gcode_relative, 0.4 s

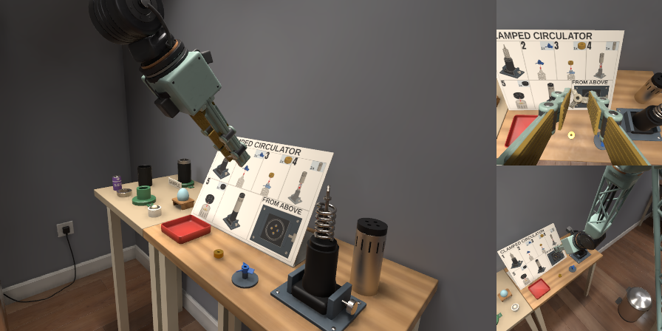R 729 -127 270, 68 1 -74, -7 -99 -8, 34. Camera 308 -610 395, 68 70 -23, 72 -69 3

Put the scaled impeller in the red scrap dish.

G91 G1 X-8.1 Y89.8 Z-50.6 A-3.2 B2.7 C2.3 S1.0
